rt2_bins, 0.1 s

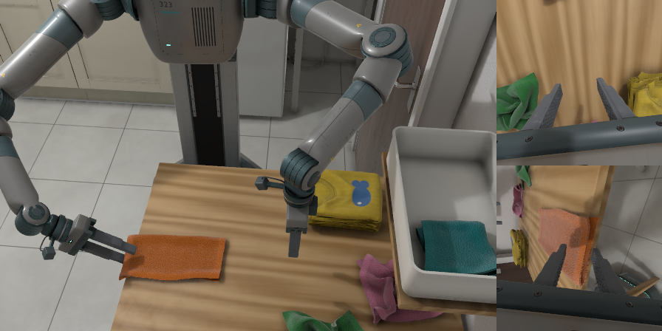R 642 -156 15, 3 82 -57, -2 -57 -82, 49. L 669 287 130, 0 0 -100, -100 7 0, 67. Base. Camera 1388 198 1184, -68 -2 -74, -2 100 -1

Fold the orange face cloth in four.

0 128 128 128 128 128 128 158 128 128 128 128 128 128 122 128 128 128
